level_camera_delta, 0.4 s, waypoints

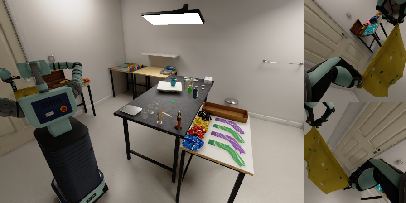R -1104 483 1356, 0 100 0, -90 0 44, 0, tips 13 29 105, 18 40 105, 4 41 105. L -1231 484 1197, 0 100 0, 64 0 -77, 0, tips 12 -32 105, 18 -41 105, 4 -39 106. Base. Camera 1615, 0 45 89, 100 0 0

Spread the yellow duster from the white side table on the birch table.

R500500500500500500501t504530485i497483491m500490494 L499500499500500500500t503470485i498518491m501509494 B586502394
